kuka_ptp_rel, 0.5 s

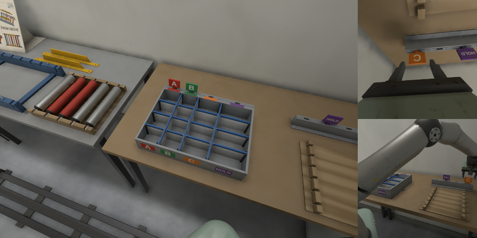R joints 8 51 18 63 12 41 -46, 800 90 113, 44 36 -82, -63 78 1, 65. Torso joints 438. Base. Camera -28 212 635, 32 50 -80, 84 -54 0

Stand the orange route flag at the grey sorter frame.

PTP_REL {A1 -2.77, A2 5.67, A3 -1.08, A4 -5.33, A5 -0.97, A6 -1.31, A7 1.16}
